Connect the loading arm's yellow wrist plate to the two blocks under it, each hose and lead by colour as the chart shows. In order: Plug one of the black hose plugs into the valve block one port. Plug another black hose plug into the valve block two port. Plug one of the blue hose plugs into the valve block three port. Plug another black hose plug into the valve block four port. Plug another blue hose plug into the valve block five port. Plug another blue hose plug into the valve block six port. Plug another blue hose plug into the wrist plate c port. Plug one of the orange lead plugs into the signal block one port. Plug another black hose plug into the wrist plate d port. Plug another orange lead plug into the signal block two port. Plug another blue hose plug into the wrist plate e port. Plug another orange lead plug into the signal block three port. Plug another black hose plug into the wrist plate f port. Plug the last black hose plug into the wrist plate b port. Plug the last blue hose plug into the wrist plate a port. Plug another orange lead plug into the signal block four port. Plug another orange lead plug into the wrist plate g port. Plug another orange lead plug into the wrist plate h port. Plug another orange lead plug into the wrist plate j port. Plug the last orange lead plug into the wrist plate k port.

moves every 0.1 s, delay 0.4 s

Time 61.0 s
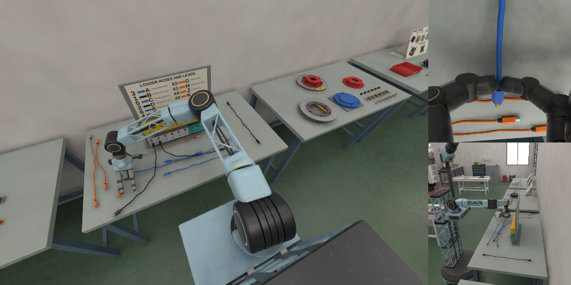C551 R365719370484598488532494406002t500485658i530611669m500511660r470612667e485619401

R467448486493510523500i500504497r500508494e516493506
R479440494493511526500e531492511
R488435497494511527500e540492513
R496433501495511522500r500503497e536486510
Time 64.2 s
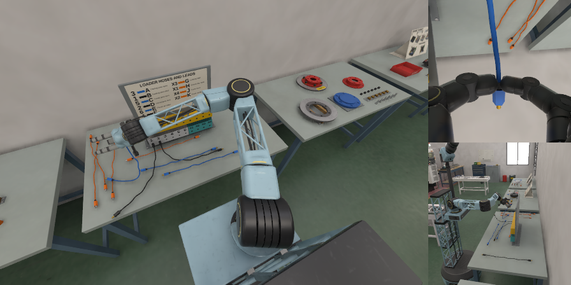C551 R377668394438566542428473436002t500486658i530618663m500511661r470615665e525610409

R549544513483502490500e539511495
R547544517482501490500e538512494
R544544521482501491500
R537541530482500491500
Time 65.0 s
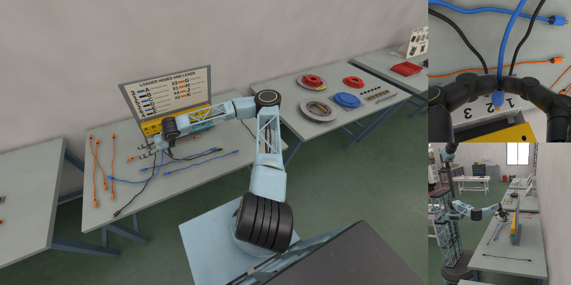C551 R419708407460591514415469456002t500486658i530618663m500511661r470615665e560623406

hold
R500501500t500503498
Ri500502498r500505496
R499500499r500504496
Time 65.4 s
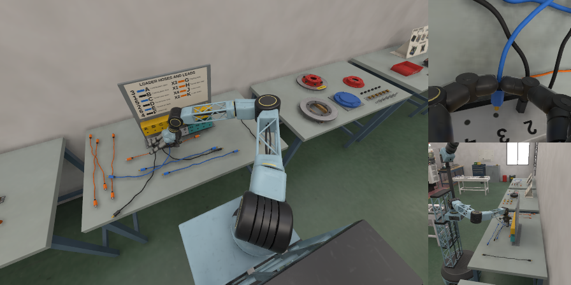C551 R422717419466594499415468458002t500486658i530618663m500511661r470615665e559630406

Ri500501499r500504497
R499499501499499499500
R498498503496498497500
R497497504494498497500
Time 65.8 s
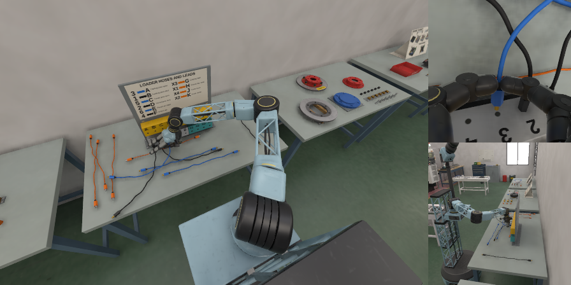C551 R422717419466594499415469458002t500486658i530617664m500511661r470616664e558630407

R496497505495498497500
R497498505
hold
R500499501499500500500
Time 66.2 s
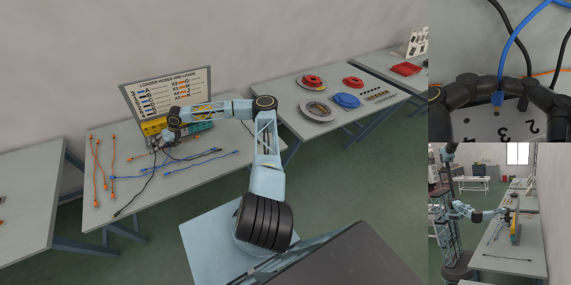C551 R421716419468595495415469458002t500486658i530616665m500511661r470619662e557630407

hold
R500500500500500500500
hold
R499500500
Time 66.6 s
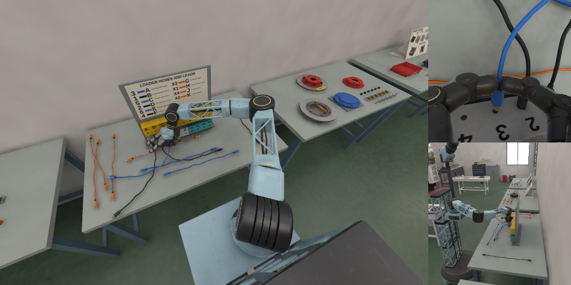C551 R421716421470595491415469458002t500486658i530616665m500511661r470619662e553630408

R499500502499501500500
R499500504
R498500505
R498499504502500501500e500501500
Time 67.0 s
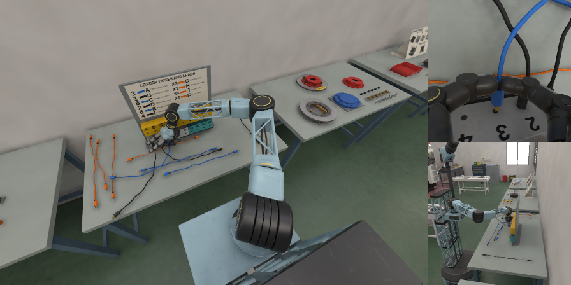C551 R421716421470595491415469458002t500486658i530616665m500511661r470619662e553630408

R499498502505500502500e505500499
R500497501508499504500r500499500
R500497502509499505500
R498499504508499504500t500504498m500493497
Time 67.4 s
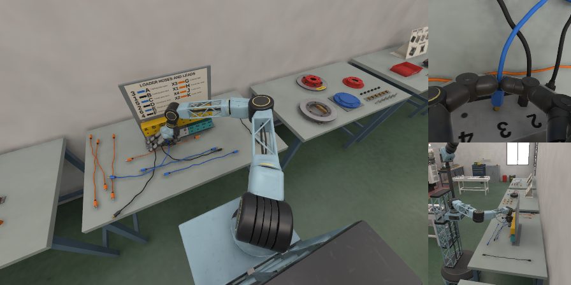C551 R420716422470595491414469459002t500486658i530616665m500511661r470619662e552630408

R496499508m500493496r500497502
R494499511t500505497m500492496
R493499510t500506496m500492495
R494498511m500491495r500498502e497504502
